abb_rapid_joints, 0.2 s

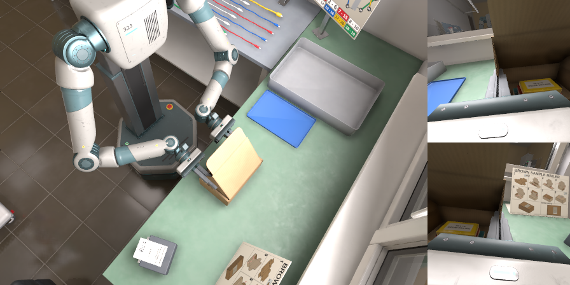R joints 19 32 -59 107 -50 -57 88, 661 -164 924, 99 2 -12, 2 -100 -2, 2. L joints 26 19 -70 101 -52 -74 87, 650 57 923, 99 7 -12, 7 -100 2, 2. Torso joints 827. Base. Camera 851 -450 2123, -25 32 -91, 74 67 4
T_ROB_R: MoveAbsJ [18.8,32.2,-58.6,106.9,-50.0,-56.6,87.9], vmax, fine, tool0;
T_ROB_R: g_MoveTo 2.0;
T_ROB_L: MoveAbsJ [25.6,19.0,-70.5,101.0,-52.1,-74.0,87.4], vmax, fine, tool0;
T_ROB_L: g_MoveTo 2.0;
Set_torso [827.1];
Set_base [0.0,0.0,0.0];

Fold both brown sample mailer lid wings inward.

T_ROB_R: MoveAbsJ [18.8,32.2,-58.6,106.9,-50.1,-56.6,87.9], vmax, fine, tool0;
T_ROB_R: g_MoveTo 0.0;
T_ROB_L: MoveAbsJ [24.5,19.4,-70.8,103.0,-52.9,-75.2,86.5], vmax, fine, tool0;
T_ROB_L: g_MoveTo 16.2;
